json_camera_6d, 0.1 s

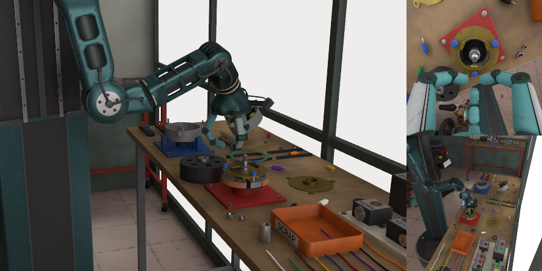R 67 34 1273, -1 97 26, -63 20 -75, 24, tips 0 -20 136, 17 10 136, -17 10 136. Base. Camera 480, 2 -97 -26
{"arm": {"position": [0.067, 0.034, 1.273], "rotation": [0.776, 0.172, -0.607, -0.631, 0.197, -0.750], "gripper": 0.024, "thumb": [0.000, -0.020, 0.136], "index": [0.017, 0.010, 0.136], "middle": [-0.017, 0.010, 0.136]}, "base": [0.000, 0.000, 0.000]}

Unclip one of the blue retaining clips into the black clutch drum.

{"arm": {"position": [0.058, 0.046, 1.277], "rotation": [0.776, 0.172, -0.607, -0.631, 0.196, -0.750], "gripper": 0.024, "thumb": [0.000, -0.020, 0.136], "index": [0.017, 0.010, 0.137], "middle": [-0.018, 0.010, 0.136]}, "base": [0.000, 0.000, 0.000]}
